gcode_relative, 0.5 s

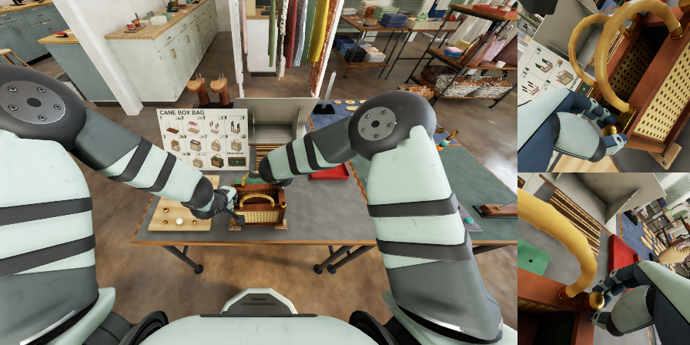R 514 -90 143, -1 -1 -100, 89 -46 0, 12, tips 6 29 103, 20 57 106, 5 50 103, -9 36 47. L 423 93 144, 0 1 -100, -98 21 0, 16, tips 19 -25 104, 19 -52 105, 6 -56 105, -8 -36 47. Base. Head 0 50. Camera 130 -2 681, 64 0 -77, 0 -100 0

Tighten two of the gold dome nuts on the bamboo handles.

T1 G91 G1 X0.0 Y1.0 Z0.1 A0.0 B0.0 C0.0 S27.8
T1 M100 (thumb) 1.3 -5.7 1.0
T1 M100 (index) 0.0 -0.6 0.0
T1 M100 (middle) 0.4 5.1 1.3
T1 M100 (ring) 0.0 -2.1 6.4
T2 G91 G1 X-0.6 Y1.2 Z-0.3 A0.0 B0.0 C0.0 S27.1
T2 M100 (thumb) -3.1 2.6 0.2
T2 M100 (index) 1.5 -3.7 0.1
T2 M100 (middle) -1.0 0.0 0.0
T2 M100 (ring) 0.0 1.7 5.4
M100 (base) 0.1 0.2 0.1
